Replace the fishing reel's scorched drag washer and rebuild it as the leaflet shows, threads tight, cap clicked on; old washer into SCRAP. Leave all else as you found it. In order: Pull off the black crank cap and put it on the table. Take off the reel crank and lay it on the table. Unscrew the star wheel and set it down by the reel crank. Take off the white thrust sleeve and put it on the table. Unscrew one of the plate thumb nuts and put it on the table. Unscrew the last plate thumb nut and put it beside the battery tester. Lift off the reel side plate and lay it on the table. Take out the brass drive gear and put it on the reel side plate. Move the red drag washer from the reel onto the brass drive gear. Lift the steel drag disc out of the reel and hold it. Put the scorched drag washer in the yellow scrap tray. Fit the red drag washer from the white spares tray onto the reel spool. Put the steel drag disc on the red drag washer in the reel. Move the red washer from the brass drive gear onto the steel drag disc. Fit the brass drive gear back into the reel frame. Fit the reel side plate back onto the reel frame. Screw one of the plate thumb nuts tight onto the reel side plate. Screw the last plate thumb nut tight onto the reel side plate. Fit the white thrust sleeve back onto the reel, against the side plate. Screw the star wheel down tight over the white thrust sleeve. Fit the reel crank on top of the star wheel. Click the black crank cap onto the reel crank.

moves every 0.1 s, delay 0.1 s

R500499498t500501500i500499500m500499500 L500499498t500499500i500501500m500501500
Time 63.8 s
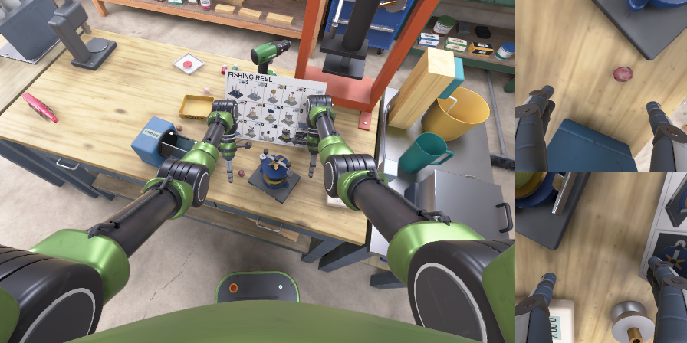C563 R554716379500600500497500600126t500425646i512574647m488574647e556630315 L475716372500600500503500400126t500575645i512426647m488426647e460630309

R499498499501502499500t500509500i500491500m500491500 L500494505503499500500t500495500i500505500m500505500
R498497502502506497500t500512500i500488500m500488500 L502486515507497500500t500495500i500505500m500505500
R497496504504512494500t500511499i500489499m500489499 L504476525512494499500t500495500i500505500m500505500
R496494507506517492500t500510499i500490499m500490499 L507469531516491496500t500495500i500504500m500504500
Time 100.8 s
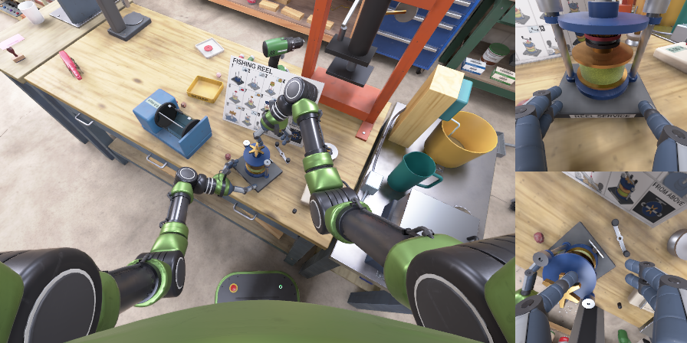C563 R512687380500600500599500517067t500458645i512542646m488542647e546642300 L488718361567545559564508423109t500563646i512437647m488437647e446655263

R479500460501502500500t500499501
R499500454500502500500t500498501
R522500461500502500500
R538500475t500498500
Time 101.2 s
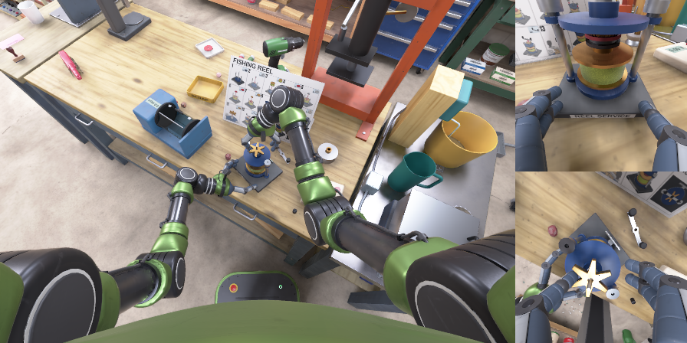C562 R506687370500600500599500515068t500457646i512542646m488542647e547648289 L489718361567545560564508423109t500563646i512437647m488437647e447655264

R544500498500502500500
R541500519
R524500536499502500500t500502500
R505500544t500503500
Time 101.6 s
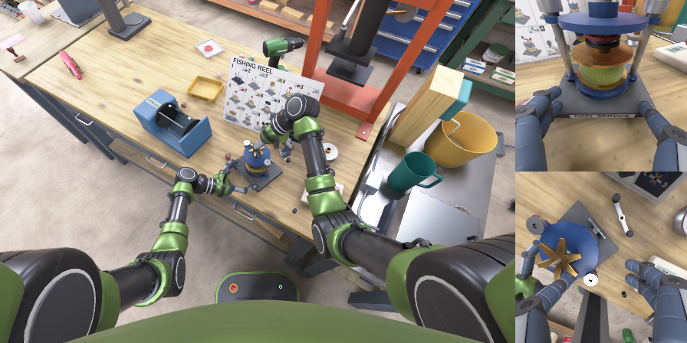C562 R518687369500600501599500513071t500454645i512542646m488542647e551648290 L489718361567545559563508423109t500563646i512437647m488437647e446655264

R481499539500502500500t500503500
R464499527t500502500
R456499503500502499500t500501500
R459499482500502500500
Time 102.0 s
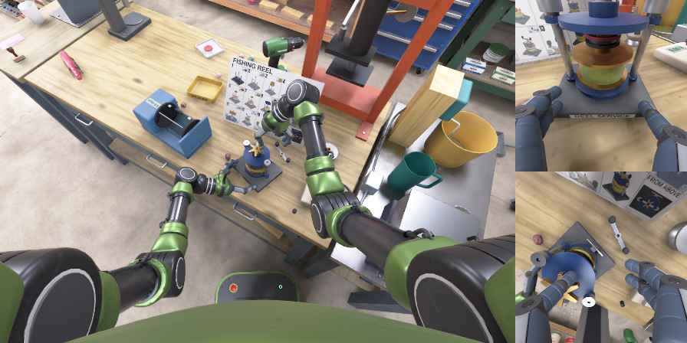C563 R515687380500600500599500511068t500457645i512542646m488542647e549643298 L488718361567545559563508423109t500563646i512437647m488437647e446655263

R476499465500502500500t500499500
R492500461501502500500
R494500479
R487499501500501499500
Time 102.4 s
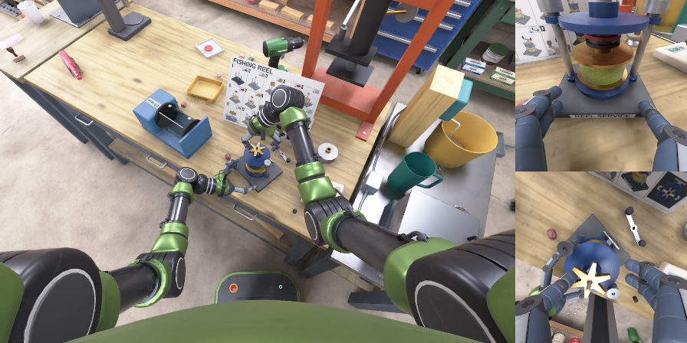C562 R505687372500600500600500509068t500457645i512542646m488542647e546646292 L489718361567545560564508423110t500563646i512437647m488437647e447655264

R484499512
hold
R495500505500500499500
hold
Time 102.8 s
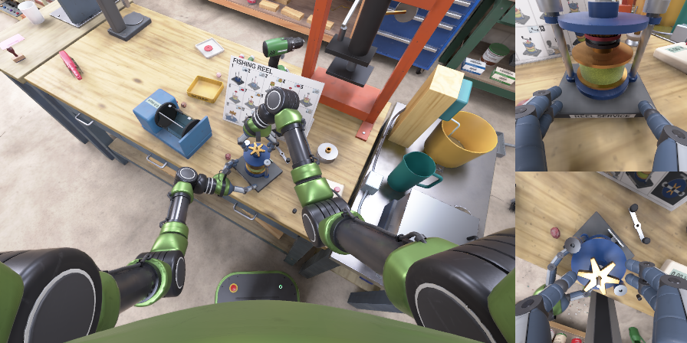C562 R502687373501600500600499508068t500457645i512542646m488542647e544645293 L489718361567545560564508423110t500563646i512437647m488437647e446655263

hold
hold
hold
hold
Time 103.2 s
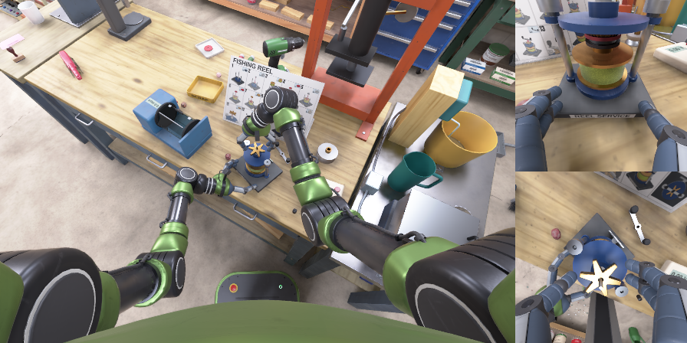C562 R501687373502600500600498508068t500457645i512542646m488542647e544645294 L489718361567545560563508423109t500563646i512437647m488437647e446655264

hold
R500500499500510500500
R501500499500518500500
R501500499500518500500
R501500499500512500500
hold
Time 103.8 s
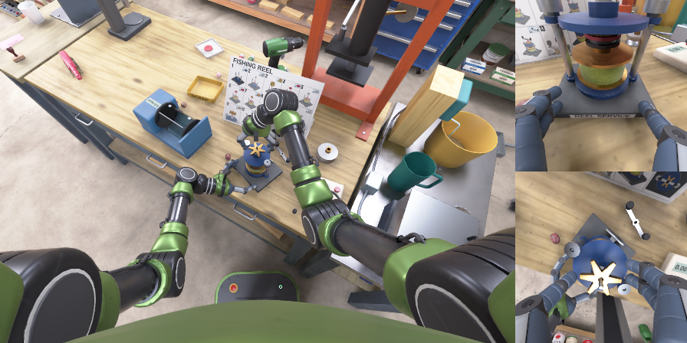C562 R502686373502600500600498493068t500457645i512542646m488542647e545646291 L489718361567545560563508423109t500563646i512437647m488437647e446655264

hold
hold
hold
R500501500t500504500i500496500m500496500
Rt500505500i500495500m500495500
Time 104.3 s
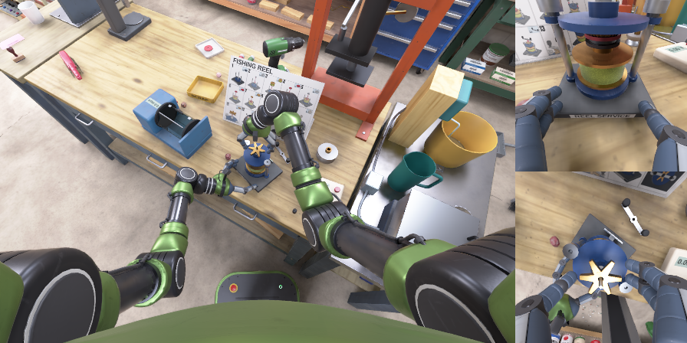C562 R502687373502600500600498490067t500457645i512541646m488541647e545646291 L489718361567545560563508423109t500563646i512437647m488437647e446655264

Rt500505500i500495500m500495500
Rt500505500i500495500m500495500
Rt500502500i500498500m500498500
R500499500t500506499i500496499m500496499
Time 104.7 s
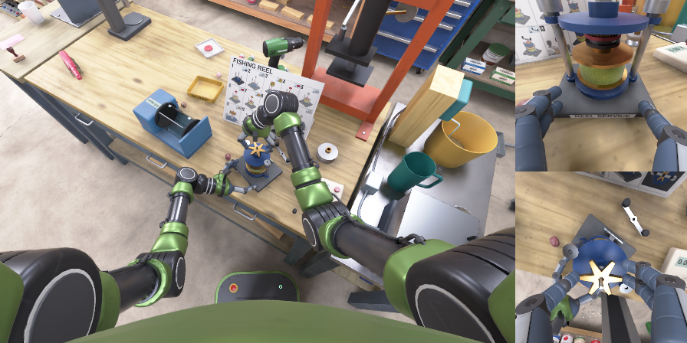C562 R502687373502600500600498490058t500462645i512536647m488537647e545646291 L489718361567545560563508423109t500563646i512437647m488437647e446655264

R500493500t500511498i500493499m500492499
R500485500t500513498i500492499m500491499
R501473500t500515497i500492499m500488498
R503464501t500513498
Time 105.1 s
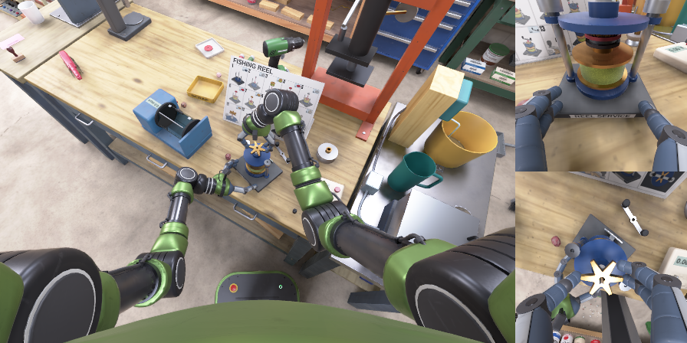C562 R501683373502600500600498490051t500465645i512528645m488537647e545646291 L489718361567545560564508423110t500563646i512437647m488437647e446655264

R511469506t500509499i500498500m500489499
R521481513t500506499i500501500m500491499
R532504521t500504500i500502501m500493500
R541523527t500503500m500493499
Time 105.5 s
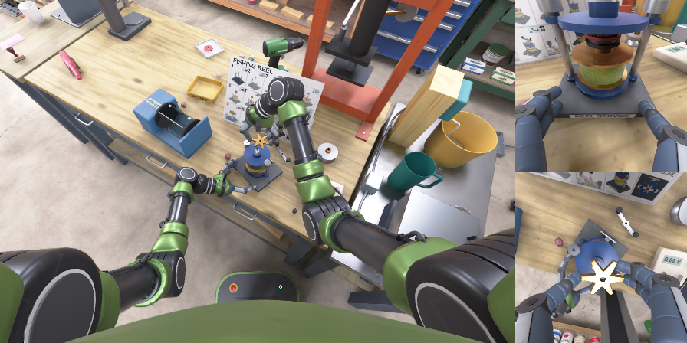C562 R505676375502600500600498490051t500465645i512529646m488538647e545645294 L489718361567545560564508423109t500563646i512437647m488437647e446655264

R545539529t500502500i500502500m500494499
R546548529500501500500i500502500
R542555527
R537560523t500504500i500499500m500492499
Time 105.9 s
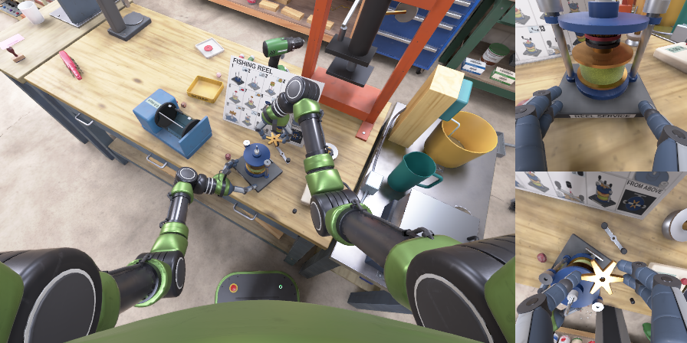C562 R520690385502600499599498490054t500464645i512531646m488537647e550643299 L489718361567545560563508423109t500563646i512437647m488437647e446655264

R528560518t500506499i500498500m500491499
R520558512t500507499i500497500m500490499
R512549507m500491499
R507537503t500505500i500499500m500493500
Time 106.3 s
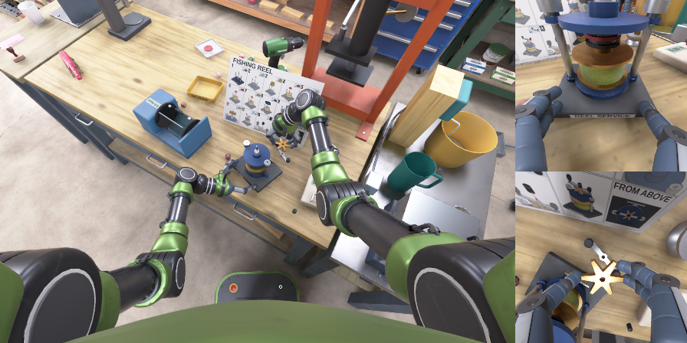C563 R527708390502600499599498490052t500464645i512529646m488537647e553640304 L489718361567545559563508423109t500563646i512437647m488437647e446655264

R503523501t500504500i500501500
Rt500503500i500502500m500494499
Rt500502500i500503500m500495499
hold
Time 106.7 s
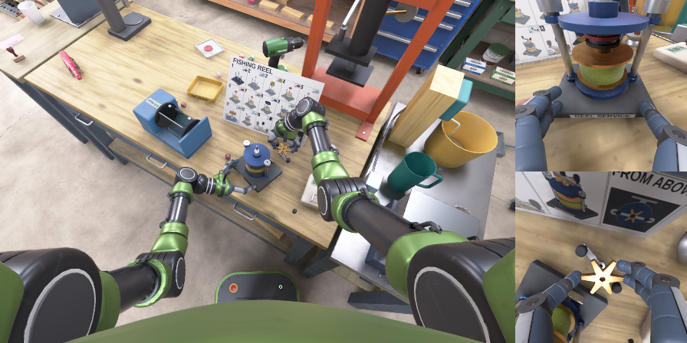C563 R528714391502600500599498489053t500464646i512531646m488538647e553639305 L489718361567545559563508423109t500563646i512437647m488437647e446655264

hold
Rt500505499i500499500m500492499
Rt500507499i500497500m500491499
hold
Rt500506499i500499500m500492499
Rt500504499i500501500m500493499
Rt500503499i500502500m500494499
Rt500502500i500502500m500495500
hold
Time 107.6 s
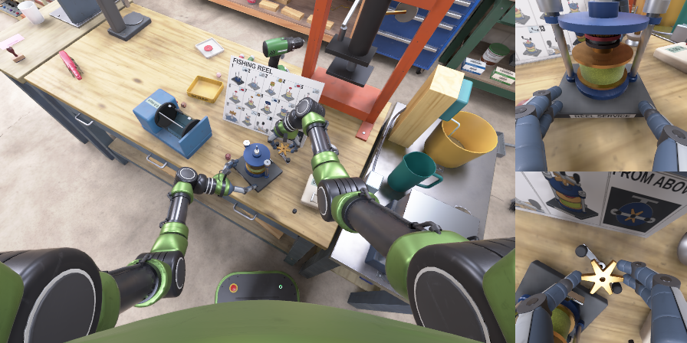C562 R528714391502600500599498489053t500464646i512531646m488537647e553639305 L489718361567545559563508423109t500563646i512437647m488437647e446655264

Rt500505500i500499500m500492499
Rt500507499i500498500m500490499
R500501500
R499508500t500506499m500492499
R499515500t500504499i500501500m500493499
R498519499500501500500t500503500i500502500m500494499
R498519499t500502500m500495499
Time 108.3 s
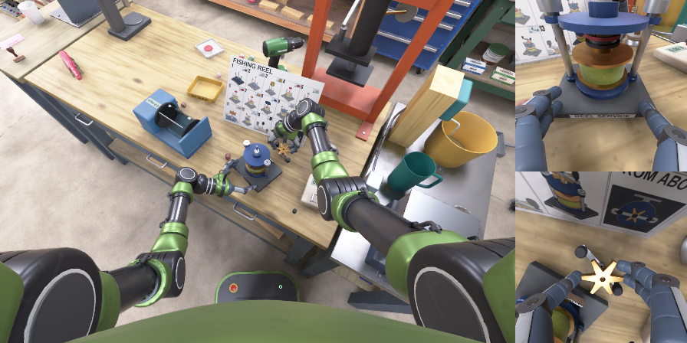C562 R528716391502600500599498489053t500464645i512530646m488537647e553638306 L489718361567545559563508423109t500563646i512437647m488437647e446655264

R499516499i500502500
R499513500t500504499i500500501m500493499
Rt500506499i500498500m500491499
Rt500507499
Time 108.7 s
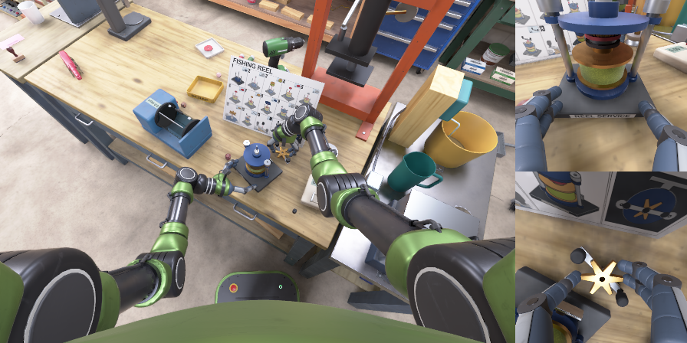C562 R528721390502600500599498489054t500464646i512532646m488537647e552637307 L489718361567545559563508423109t500563646i512437647m488437647e446655264

Rm500492499
R500501499t500505499m500493499
Rt500503500i500501500m500494500
Ri500502500
Rt500502500m500495500
hold
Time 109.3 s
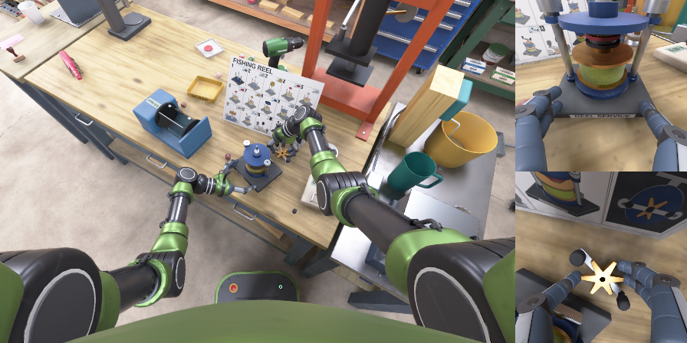C562 R528722390502600500599498489054t500463646i512531646m488538647e552637308 L489718361567545559563508423109t500563646i512437647m488437647e446655264

Rt500501500m500497500
R500500500t500501500i500499500m500499500
R500499500t500499500i500501500m500502500
Rt500497500i500502500m500503500
R500495500t500496500i500504500m500504500
R500488500t500494500i500510500m500506500
R500476500500499500500m500503500
R499462499500498500500m500500499
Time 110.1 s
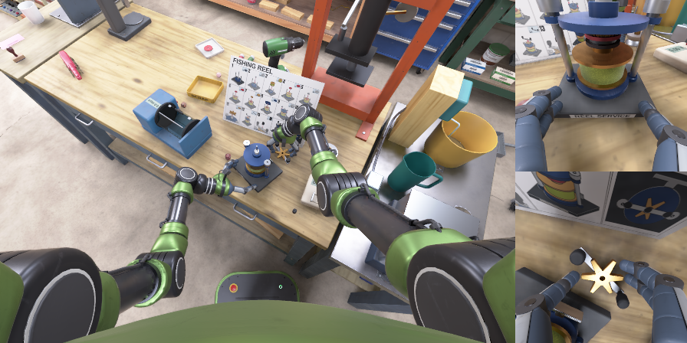C563 R528721390502600500599498489062t500459646i512535646m488542647e552637307 L489718361567545559563508423109t500563646i512437647m488437647e446655264

R497449498500497500500t500499500m500499500
R495440496500496500500m500499500
R490435492500495501500
R485434488500494501500
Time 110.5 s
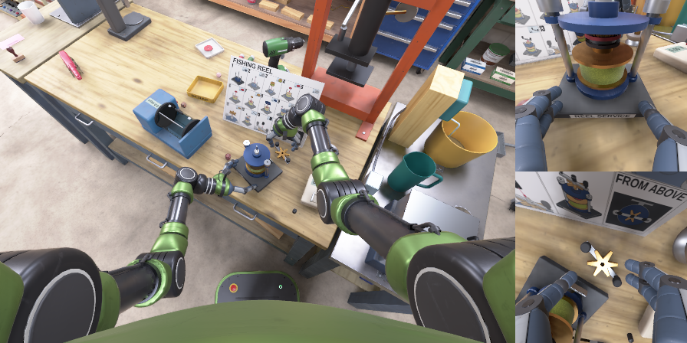C562 R527704390501600500600499492068t500457646i512541646m488542647e552641302 L489718361567545559563508423109t500563646i512437647m488437647e446655264

R477438482500494501500
R469443476499494500500
R461453469499494500500
R454463465499494500500
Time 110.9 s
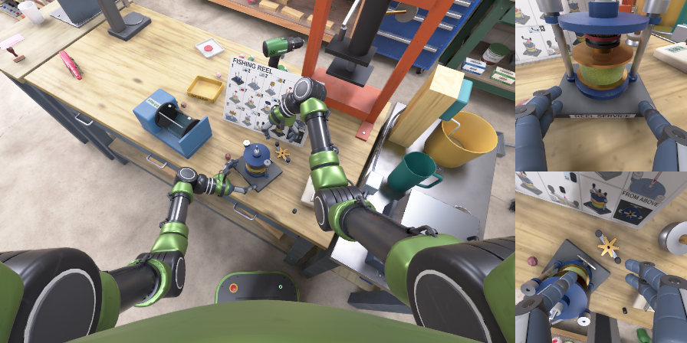C562 R521687385501600501600499498068t500457646i512542646m488542647e551642300 L489718361567545559563508423109t500563646i512437647m488437647e446655264

R452476464499494501500
R455491465499495501500
R465504472500496501500
R478514482
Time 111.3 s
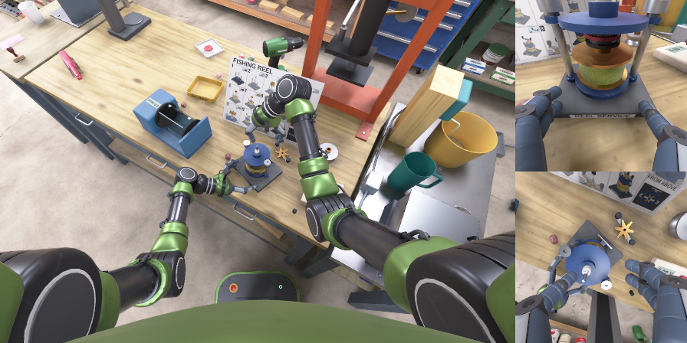C562 R507678375500600500600500504068t500457646i512542646m488542647e546645295 L489718361567545559563508423109t500563646i512437647m488437647e446655264

R489516491500498500500
hold
hold
hold
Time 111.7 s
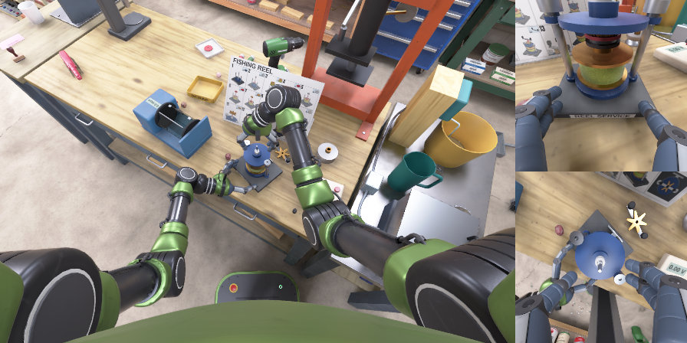C562 R502682370500600500600500506068t500457646i512542646m488542647e545646291 L489718361567545559563508423109t500563646i512437647m488437647e446655264

R500501500
hold
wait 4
R500509501
R500517501
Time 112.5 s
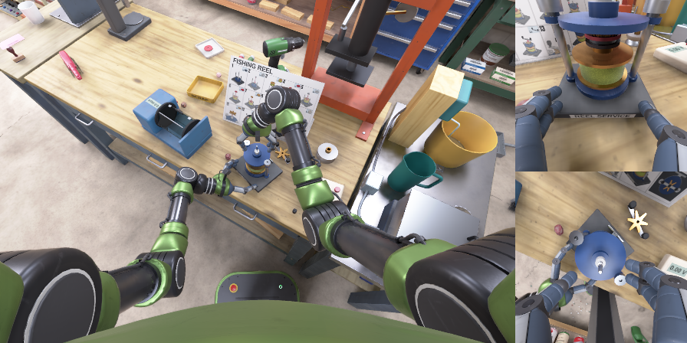C562 R501682370500600500600500507068t500457646i512542646m488542647e545646291 L489718361567545559563508423109t500563646i512437647m488437647e446655264

R500521501
R500520501
R500513500
hold
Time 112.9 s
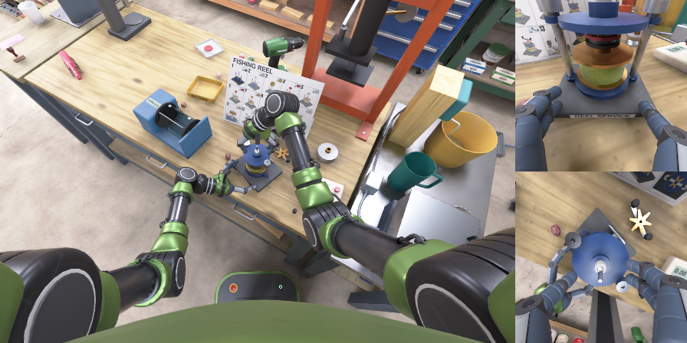C562 R501688370500600500600500507068t500457646i512542646m488542647e545646291 L489718361567545559563508423109t500563646i512437647m488437647e446655264

hold
R500501500
hold
hold
Rt500508500i500491500m500492500
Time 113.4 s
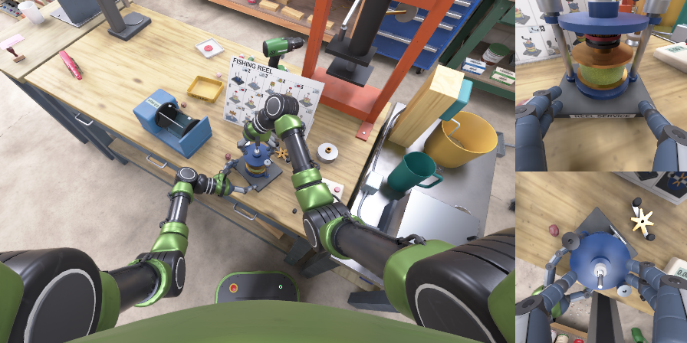C562 R501690370500600500600500507068t500457646i512542646m488542647e545647290 L489718361567545559563508423110t500563646i512437647m488437647e446655264

R500501500t500512500i500488500m500488500
Rt500512500i500488500m500488500
Rt500512500i500488500m500488500
Rt500512500i500488500m500488500
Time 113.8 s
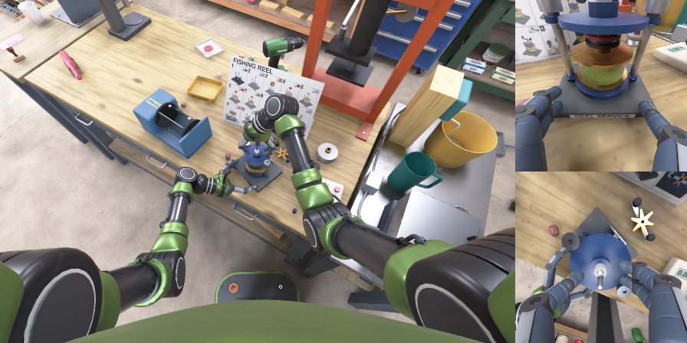C562 R501690370500600500600500507042t500470646i512529646m488529647e545647290 L489718361567545559563508423110t500563646i512437647m488437647e446655264

Rt500512500i500489500m500487500
Rt500511500i500489500m500488500
Rt500504499i500498500m500497499
Rt500503500i500498500m500497500
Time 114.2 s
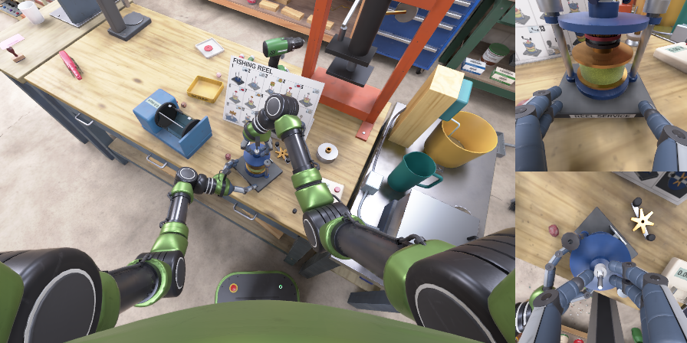C562 R501690370500600500600500507018t500482646i512517646m488517647e545647290 L489718361567545559563508423110t500563646i512437647m488437647e446655264

Rt500502500i500499500m500498500
Rt500505499i500496499m500495499
R500499500t500501500i500499500m500499500
R500493500t500504498i500498499m500498499
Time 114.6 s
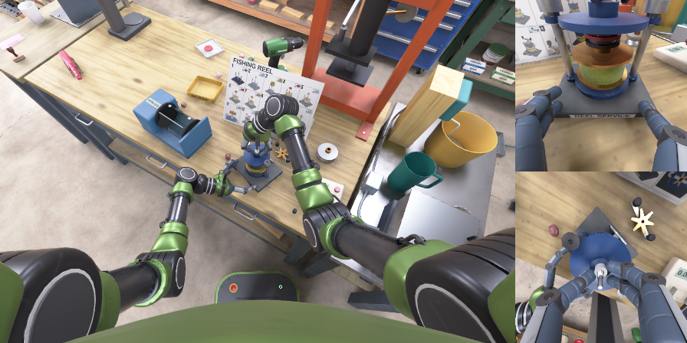C562 R501690370500600500600500507014t500484646i512516646m488514646e545647290 L489718361567545559563508423110t500563646i512437647m488437647e446655264

R500485500t500507497i500495498m500496498
R500472500t500508497i500495498m500495498
R501463500t500506498m500497499
R502459497m500498500
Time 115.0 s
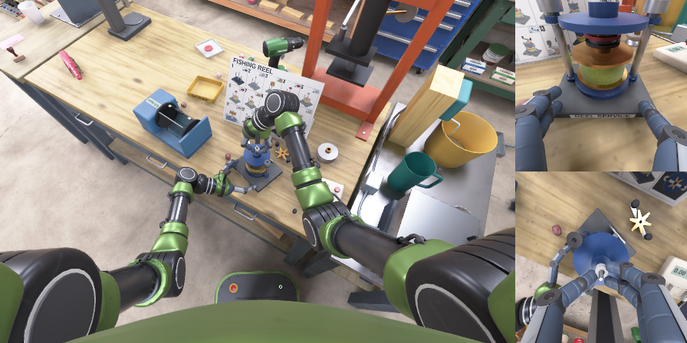C562 R501683370500600501600500507008t500487644i512515646m488510645e545646291 L489718361567545560563508423110t500563646i512437647m488437647e446655264

R504464492499499500500t500505498i500495499m500499500
R508483479499498500500i500494498
R511506466499497500500i500493498m500499499
R515527455500495500500m500499500
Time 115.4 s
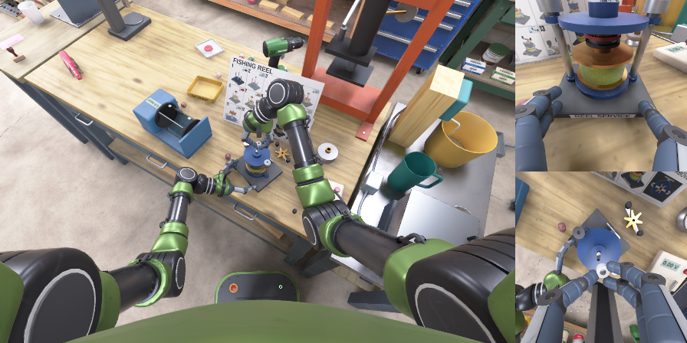C563 R503676365500600500600500508007t500488644i512516646m488509644e546647289 L489718361567545560564508423110t500563646i512437647m488437647e446655264

R516540450500495500500
R517548448500494500500
R517552449500494500500i500492498
R516555451499494500500
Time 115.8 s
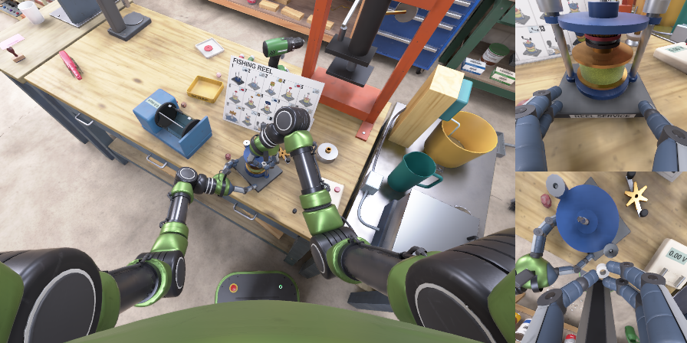C562 R508687352500600500599500513007t500488644i512515646m488508645e550652277 L489718361567545559563508423109t500563646i512437647m488437647e446655264

R515557454499494500500
R514559458499494500500
R512560464500494500500
R509556474
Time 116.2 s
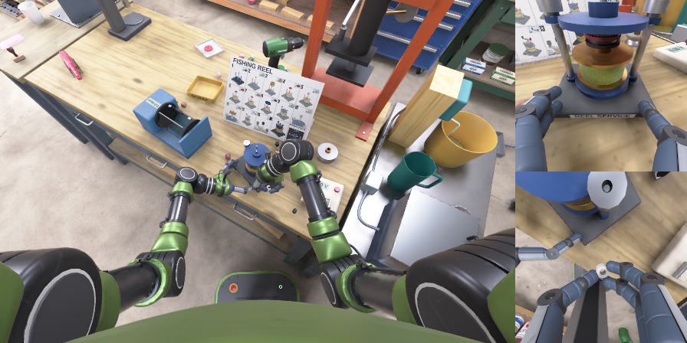C562 R513707337500600500598500521007t500488644i512515646m488508645e555656259 L489718361567545559563508423109t500563646i512437647m488437647e446655264

R506550484500497500500
R503539493500498500500t500503499
R501528497
R500516499
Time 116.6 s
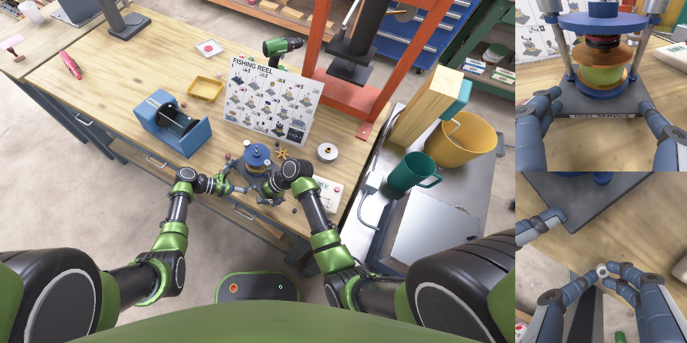C562 R515721333500600500597500523007t500488644i512515646m488508645e557657255 L489718361567545559563508423109t500563646i512437647m488437647e446655264

Rt500503499i500493497
hold
hold
Ri500494498
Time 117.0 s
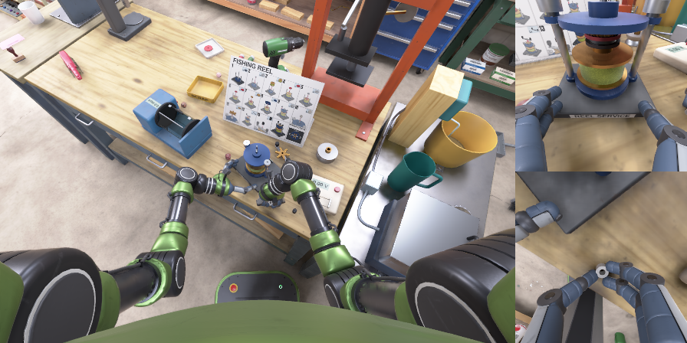C562 R515723333500600500597500524007t500488644i512515646m488508645e557657255 L489718361567545559563508423109t500563646i512437647m488437647e446655264

hold
Rt500503499i500495498
Rt500501500i500498499
Rt500499500i500501500m500501500
Rt500498500i500502500m500502500
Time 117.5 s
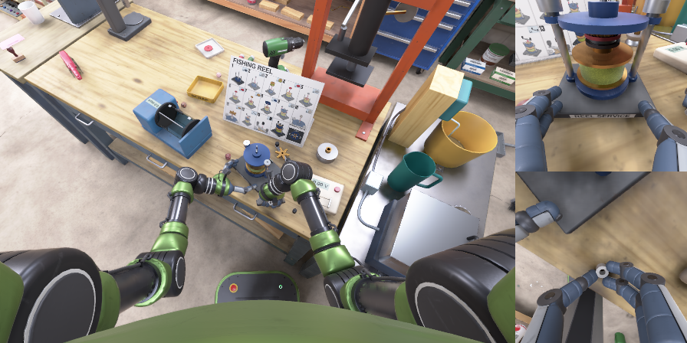C562 R515723333500600500597500524008t500487645i512516646m488508645e557657255 L489718361567545559563508423109t500563646i512437647m488437647e446655264

Rt500497500i500503500m500504500
Rt500496500i500504500m500505500
Rt500492500i500506500m500511501
Rt500492500m500510501
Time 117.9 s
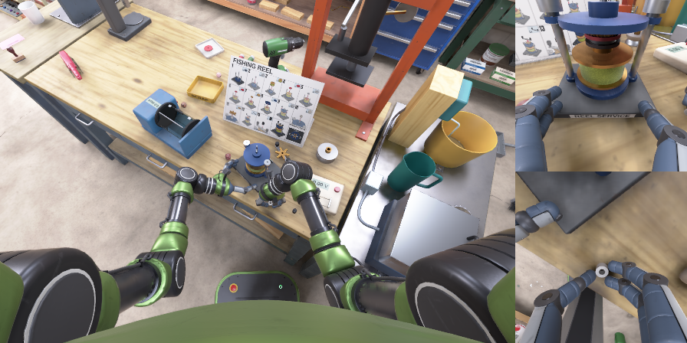C562 R515723333500600500597500524018t500482645i512520646m488514645e557657255 L489718361567545559563508423109t500563646i512437647m488437647e446655264

Rt500494501m500508502
Rm500505501
R500499501
R500492501
R500483501500501500500
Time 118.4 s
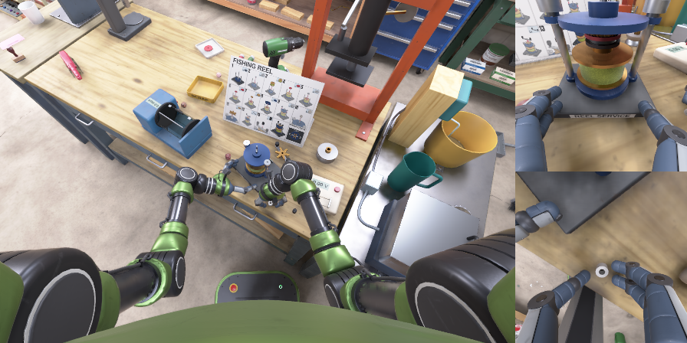C562 R515723333500600500597500524030t500476645i512523646m488523646e557657255 L489718361567545559563508423109t500563646i512437647m488437647e446655264

R499471502500505499500
R498461504500510499500
R495453510499516498500
R492450516499521498500
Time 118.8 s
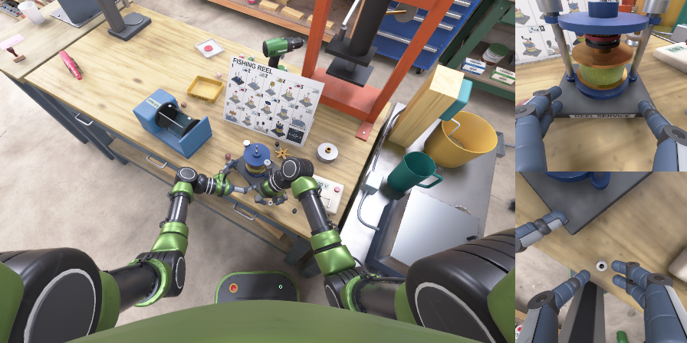C562 R514714334501600500598499518030t500476646i512523646m488523646e557657255 L489718361567545559563508423109t500563646i512437647m488437647e446655264

R488450525499524497500
R485453531499525497500
R483456536499525497500
R482459539499525497500
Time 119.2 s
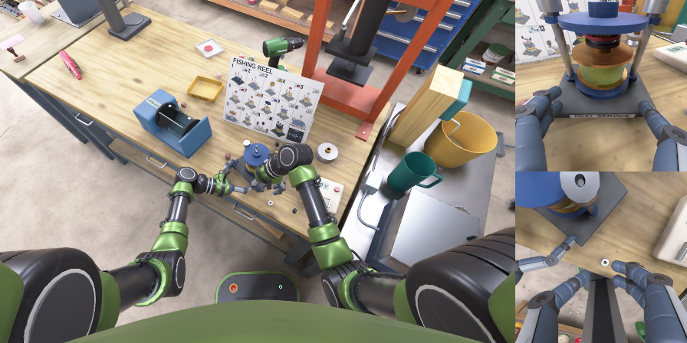C562 R511700340503600499600497496030t500476646i512523646m488523646e555656259 L489718361567545559563508423109t500563646i512437647m488437647e446655264

R480461541499525497500
R479464543499525497500
R479466545499525498500
R479468546499525498500
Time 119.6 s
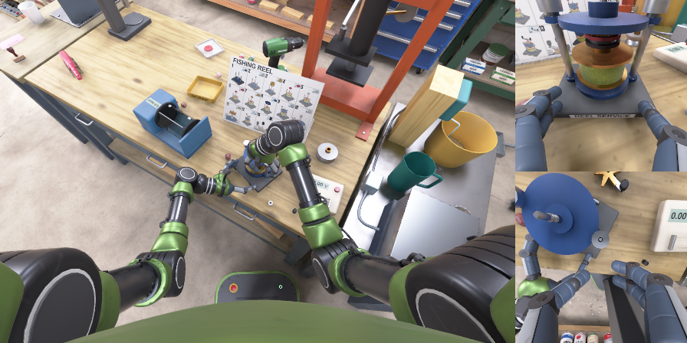C562 R505686354506600496594493466030t500476646i512523646m488523646e548653275 L489718361567545559563508423109t500563646i512437647m488437647e446655264

R479471547499525497500
R478474549499525497500
R477480550499525497500
R477488550500525497500
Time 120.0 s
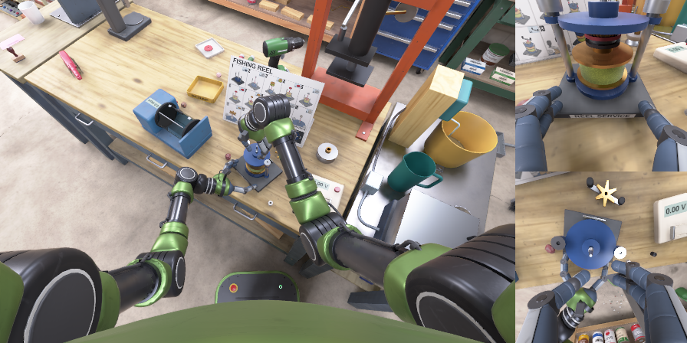C562 R498678368508599492581489442030t500476646i512523646m488523646e540646290 L489718361567545559563508423110t500563646i512437647m488437647e446655264

R481503542500524497500
R485517532500521498500
R491525519500515498500
R496525510501510499500
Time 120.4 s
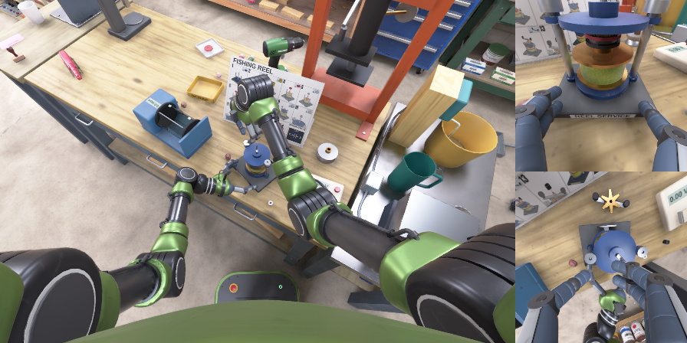C563 R492679381508599489564486424030t500476646i512523646m488523646e535640298 L489718361567545560564508423110t500563646i512437647m488437647e447655264

R499518503
hold
hold
R500502500500500500500
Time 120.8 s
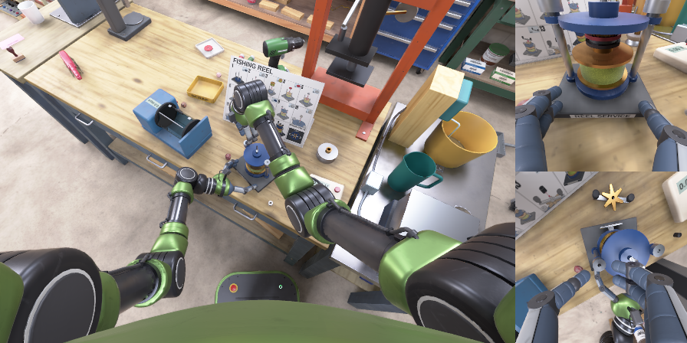C562 R491684382508599489559486420030t500476646i512523646m488523646e535640298 L489718361567545560564508423110t500563646i512437647m488437647e446655264

hold
hold
hold
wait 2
R502508500
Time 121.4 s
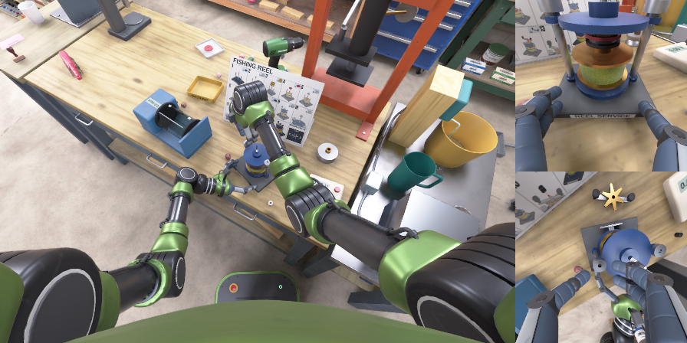C562 R491684382508599489559486420030t500476646i512523646m488523646e535640298 L489718361567545560564508423110t500563646i512437647m488437647e446655264

R502517501
R503522501
R502520501
R502514500
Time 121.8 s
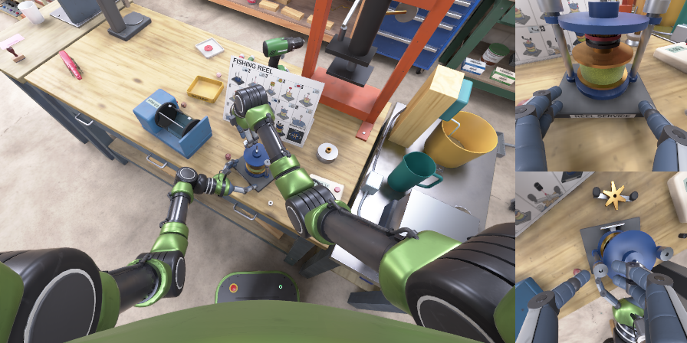C562 R492690383508599489559486420030t500476646i512523646m488523646e535640298 L489718361567545560564508423110t500563646i512437647m488437647e446655264

R501507500
hold
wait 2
Rt500505500i500496500m500495500
R500501500
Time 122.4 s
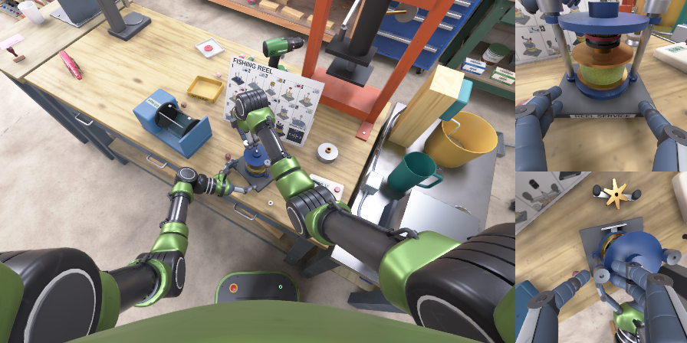C562 R492692383508599489559486420030t500476646i512523646m488523646e535641298 L489718361567545560564508423110t500563646i512437647m488437647e446655264

Rt500505500i500496500
Rt500505500i500496500m500495500
Rt500505500i500496500m500495500
Rt500500499i500496500m500495500
